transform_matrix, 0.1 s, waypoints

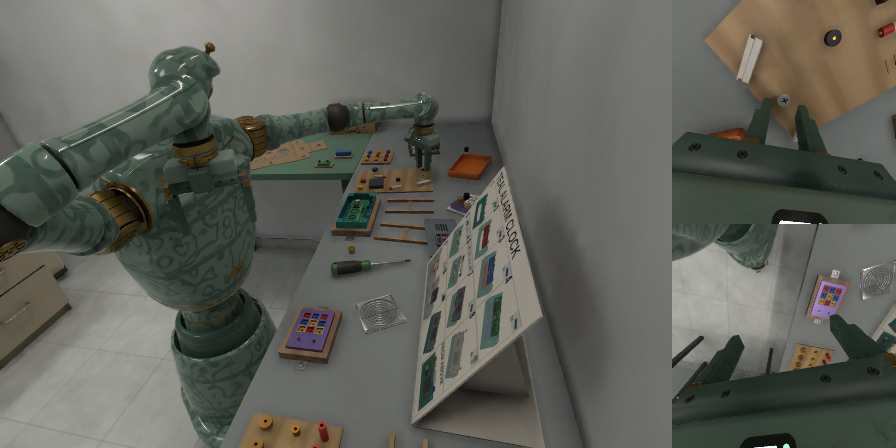R 346 -182 1082, -1 0 -100, 82 57 -1, 110. L 527 629 848, -2 1 -100, -82 58 3, 31. Base. Camera 820 -619 1404, -41 75 -51, 91 40 -12
right matrix: -0.572 0.820 -0.014 0.346 0.821 0.572 0.002 -0.182 0.009 -0.010 -1.000 1.082; gripper: 0.110
left matrix: -0.575 -0.818 -0.025 0.527 -0.818 0.575 0.011 0.629 0.005 0.027 -1.000 0.848; gripper: 0.031
base: 0.000 0.000 0.000

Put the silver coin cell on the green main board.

right matrix: -0.580 0.815 -0.012 0.346 0.815 0.580 0.002 -0.181 0.008 -0.009 -1.000 1.081
left matrix: -0.570 -0.822 -0.017 0.527 -0.822 0.570 0.010 0.629 0.002 0.019 -1.000 0.844
base: 0.000 0.000 0.001
